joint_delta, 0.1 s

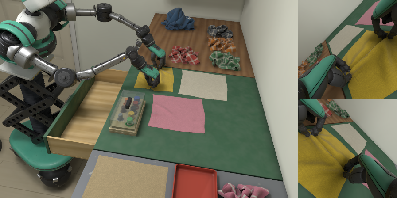R joints 73 7 -35 63 26 -77 16, 718 -67 856, -1 0 -100, 98 22 -1, 0, tips 18 44 124, 25 57 125, 10 57 126, -10 40 60, -21 39 54. L joints 101 29 -92 66 71 -54 33, 722 126 856, 1 0 -100, -98 20 -1, 0, tips 17 -42 122, 24 -54 126, 6 -52 124, -10 -43 56, -22 -42 51. Torso joints 168. Base. Camera 877 -1214 1643, -11 79 -60, 98 18 5

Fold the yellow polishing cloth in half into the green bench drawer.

R505496500490501501498500t499503497i499501499m497498497r500500502l500500502 L498499499498500501499500t502478490i497515494m499510494r500500500l501500500 B500500500
